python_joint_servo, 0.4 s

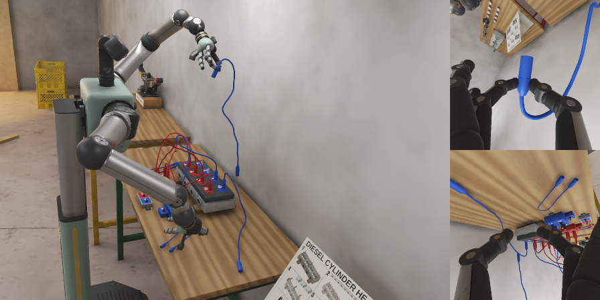R joints 77 120 -108 110 -40 35 -59, 283 -498 179, 40 55 -73, -80 60 1, 34, tips 0 -27 145, 23 101 131, 0 25 147, -23 102 129. L joints 131 20 -79 83 -59 37 42, 492 -129 730, 15 -75 -64, 84 44 -32, 10, tips 0 13 143, 23 -78 145, 0 -15 145, -23 -77 145. Torso joints 885. Base. Camera -190 -1623 1026, 42 82 -38, 90 -42 9
right.servo_j([1.342, 2.087, -1.882, 1.920, -0.696, 0.613, -1.023])
right.gripper.move(0.034)
right.move_thumb(0.000, -0.027, 0.145)
right.move_index(0.023, 0.101, 0.131)
right.move_middle(0.000, 0.025, 0.147)
right.move_ring(-0.023, 0.102, 0.129)
left.servo_j([2.293, 0.357, -1.377, 1.457, -1.029, 0.644, 0.735])
left.gripper.move(0.010)
left.move_thumb(0.000, 0.013, 0.143)
left.move_index(0.023, -0.078, 0.145)
left.move_middle(0.000, -0.015, 0.145)
left.move_ring(-0.023, -0.077, 0.145)
torso.move(0.885)
base.move(0.000, 0.000, 0.000)

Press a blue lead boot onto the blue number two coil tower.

right.servo_j([1.342, 2.088, -1.882, 1.921, -0.696, 0.613, -1.023])
right.move_index(0.023, 0.103, 0.129)
left.servo_j([2.227, 0.327, -1.386, 1.656, -0.979, 0.567, 0.674])
left.gripper.move(0.000)
left.move_thumb(0.000, -0.004, 0.136)
left.move_index(0.023, -0.073, 0.147)
left.move_middle(0.000, 0.017, 0.126)
left.move_ring(-0.023, -0.073, 0.147)
